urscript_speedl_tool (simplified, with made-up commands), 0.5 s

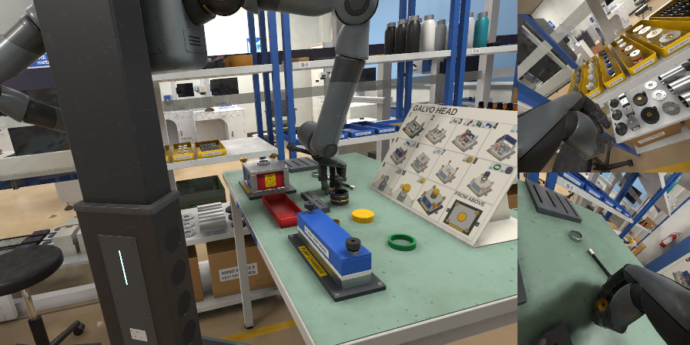R 204 359 995, 0 100 -1, 72 0 70, 20, tips 17 28 124, 25 65 125, 6 65 125, -13 40 67. L -562 289 1210, 1 100 0, 46 -1 -89, 12, tips 16 -32 123, 25 -61 124, 6 -61 125, -13 -40 67. Base. Camera 377, -2 28 96, 100 8 0

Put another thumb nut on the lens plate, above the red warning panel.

right: speedl(in_tool([0.000, 0.000, 0.000, 0.00, 0.00, 0.00]), a=5)
right: rq_move(249)
right: set_thumb([0.004, 0.030, -0.012])
right: set_index([-0.003, -0.012, -0.006])
right: set_middle([0.000, -0.011, -0.007])
right: set_ring([0.000, 0.000, -0.006])
left: speedl(in_tool([0.000, 0.000, 0.000, 0.00, 0.00, 0.00]), a=5)
left: rq_move(222)
left: set_thumb([0.000, 0.000, 0.000])
left: set_index([0.000, 0.000, 0.000])
left: set_middle([0.000, 0.000, 0.000])
left: set_ring([0.000, 0.000, 0.000])
set_base([0.000, 0.000, 0.000])
